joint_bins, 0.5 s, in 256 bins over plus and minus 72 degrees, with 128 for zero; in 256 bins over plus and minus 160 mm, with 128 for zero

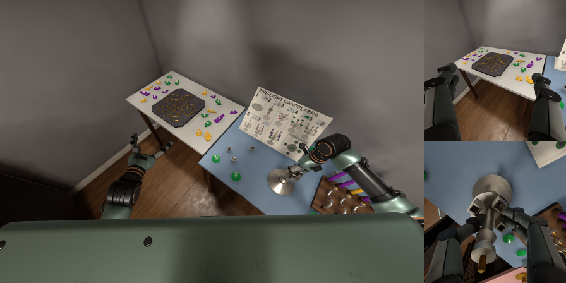R joints -15 54 116 51 -90 97, 354 -409 927, 0 0 -100, 24 -97 0, 28, tips 0 -24 144, 12 18 146, -12 23 147. L joints -36 13 136 0 -24 91, 451 242 1062, 97 -8 -25, -12 -98 -17, 126, tips 0 75 145, 12 -74 147, -12 -74 147. Torso joints 819. Base. Camera 121 -4 1567, 54 -1 -84, -2 -100 0

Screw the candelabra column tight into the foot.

128 128 128 127 128 128 109 128 99 135 128 158 134 128 156 133 128 128 128 128 128 128 255 128 128 128 128 128 128 128 128 128 128 128 128 128
